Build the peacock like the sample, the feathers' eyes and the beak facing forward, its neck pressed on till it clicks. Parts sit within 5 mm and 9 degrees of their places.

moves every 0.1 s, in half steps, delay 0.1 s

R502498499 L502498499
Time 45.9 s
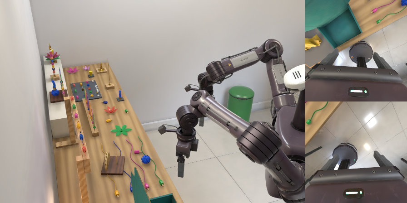C530 R563720581500600500529500596110e637638597 L530709483500600500529500596110e571633419

R502496499 L502496499
R501490497e495492498 L503492497e497492503
R503482497e496482500 L503482497e496484501
R503474497e496474500 L501474497e497474503
R502466499e494466500 L502466499e497468503
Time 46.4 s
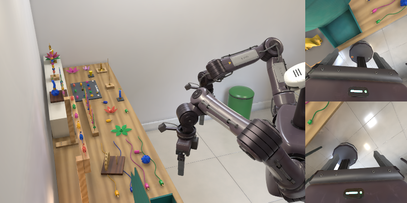C530 R563717581500600500529500596110e637634597 L530705483500600500529500596110e571629419

R502458499e495460498 L502458499e498460505
R502452499e496456495 L502452499e500458504
R501448497e496456495 L504450499e500458506
R501450497e496458495 L503452497e500458504
R504456499e495458498 L501458497e498460505
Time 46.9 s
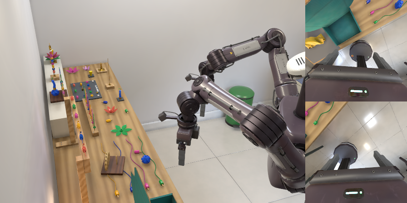C530 R563703581500600500529500596110e637623596 L531691483500600500529500596110e572618419

R504460499e496460500 L501460497e497460503
R502460499e494460500 L502458499e497460503
R502462499e493460498 L502460499e497460503
R501460497e493460498 L501460497e497460503
R501456497e495458498 L501458497e497460503
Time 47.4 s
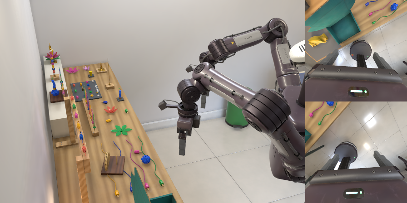C530 R563693581500600500529500596110e637611597 L530682483500600500529500596110e572606419

R501456497e495458498 L504458499e497460503
R504460499e494460500 L504462499e497462503
R504458499e495460498 L501460497e498460505
R502458499e495460498 L501458497e498460505
R501460497e493460498 L502460499e497462503
